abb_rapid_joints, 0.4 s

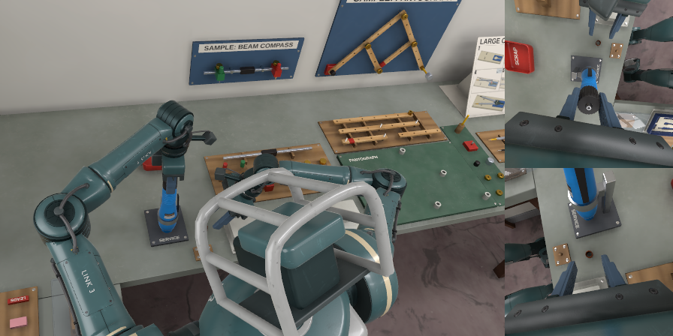R joints 68 59 -77 117 -94 61 -18, 425 -144 63, 15 48 -87, 96 -30 0, 46. L joints 100 6 -85 74 -82 99 -42, 478 -29 207, 0 1 -100, -93 37 0, 34. Torso joints 317. Base. Camera -164 316 1112, 49 -45 -74, -52 -84 17
T_ROB_R: MoveAbsJ [67.8,59.0,-76.9,117.5,-93.7,60.9,-18.0], vmax, fine, tool0;
T_ROB_R: g_MoveTo 45.6;
T_ROB_L: MoveAbsJ [100.3,5.8,-85.3,74.4,-81.9,98.5,-42.3], vmax, fine, tool0;
T_ROB_L: g_MoveTo 33.5;
Set_torso [316.8];
Set_base [0.0,0.0,0.0];

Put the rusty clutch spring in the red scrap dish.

T_ROB_L: MoveAbsJ [100.3,5.8,-85.3,74.5,-81.8,98.5,-42.9], vmax, fine, tool0;
T_ROB_L: g_MoveTo 49.6;
